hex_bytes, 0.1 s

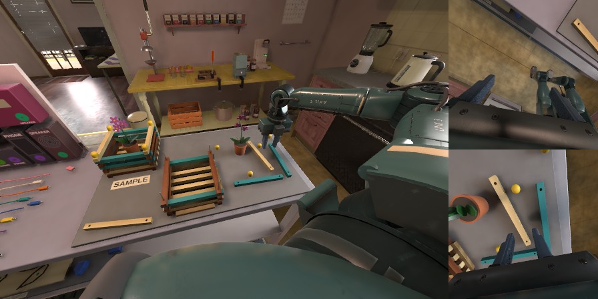R 189 412 470, 0 100 -2, 98 1 19, 36. L -445 323 -41, 0 100 -1, 86 0 52, 110. Base. Head -31 43. Camera 513, 0 68 73, 100 0 0

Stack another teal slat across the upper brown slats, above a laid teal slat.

80C8C784C80180B80CAC7800800800800800800000800800800800800
